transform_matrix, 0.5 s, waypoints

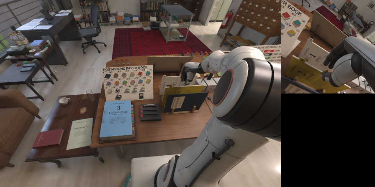R 602 -202 271, 8 2 -100, 100 -1 8, 20, tips 22 45 176, 29 87 178, 6 87 178, -18 88 173, -39 91 155. Base. Camera 20 150 802, 68 -5 -73, -8 -100 0
matrix: 0.009 0.997 0.080 0.602 1.000 -0.010 0.016 -0.202 0.017 0.080 -0.997 0.271; gripper: 0.020; thumb: 0.022 0.045 0.176; index: 0.029 0.087 0.178; middle: 0.006 0.087 0.178; ring: -0.018 0.088 0.173; little: -0.039 0.091 0.155
base: 0.000 0.000 0.000

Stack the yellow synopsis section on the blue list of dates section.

matrix: -0.078 0.987 0.141 0.611 0.997 0.076 0.022 -0.229 0.011 0.142 -0.990 0.263; thumb: 0.022 0.046 0.176; middle: 0.006 0.088 0.178; ring: -0.018 0.089 0.172
